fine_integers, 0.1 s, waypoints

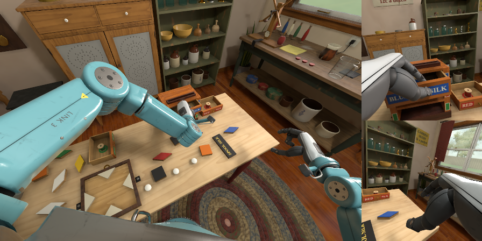R 453 -309 202, 51 43 -74, 85 -35 38, 41, tips 15 8 124, 15 85 125, 6 43 74. L 591 36 177, 67 -25 -70, -64 -67 -38, 3, tips 15 -32 125, 16 -55 125, 6 -44 65. Base. Camera 122 12 651, 64 10 -76, 15 -99 0
45263,-30900,20189,-23030,-17690,-11148,4104,1528,829,12436,1504,8516,12530,610,4349,7421,59114,3642,17730,-25374,12487,-11792,264,1499,-3218,12519,1628,-5544,12537,634,-4420,6527,0,0,0

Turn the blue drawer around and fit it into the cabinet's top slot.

45246,-30956,20180,-22976,-17646,-11166,4145,1532,807,12434,1509,8574,12525,611,4374,7469,58620,3565,19230,-25387,12525,-11764,734,1479,-2835,12542,1569,-5889,12520,631,-4410,6526,-74,20,1
